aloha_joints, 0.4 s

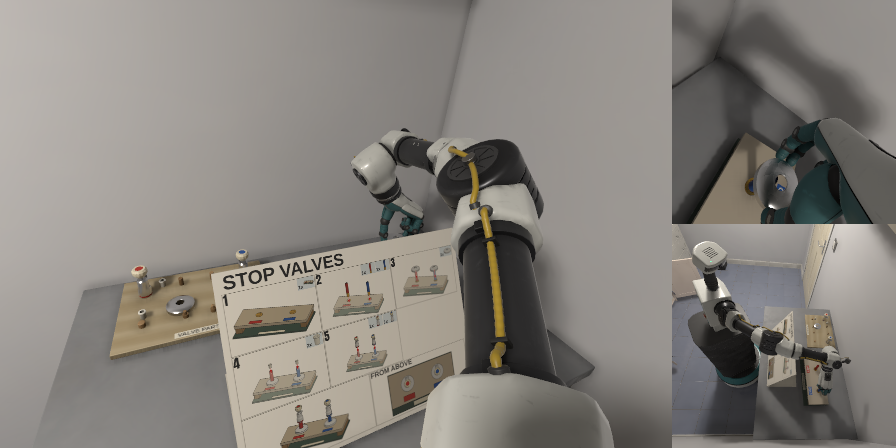R joints -29 115 47 -87 78 -90, 340 -750 997, -1 0 -100, -53 -85 0, 52, tips 13 10 125, 24 77 125, 7 78 125, -10 42 58, -21 41 53. Torso joints 280. Base. Head -55 26. Camera 89 -82 1405, 48 -73 -48, -81 -58 7
[-0.513, 2.007, 0.812, -1.524, 1.360, -1.567, 0.55, 0.013, 0.010, 0.125, 0.024, 0.077, 0.125, 0.007, 0.078, 0.125, -0.010, 0.042, 0.058, -0.021, 0.041, 0.053, 0.280, 0.000, 0.000, 0.000, -0.957, 0.452]

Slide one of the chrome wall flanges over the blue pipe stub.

[-0.554, 1.997, 0.768, -1.498, 1.355, -1.546, 0.39, 0.014, 0.019, 0.124, 0.024, 0.073, 0.125, 0.007, 0.075, 0.125, -0.011, 0.042, 0.058, -0.021, 0.041, 0.053, 0.280, 0.000, 0.000, 0.000, -0.956, 0.452]
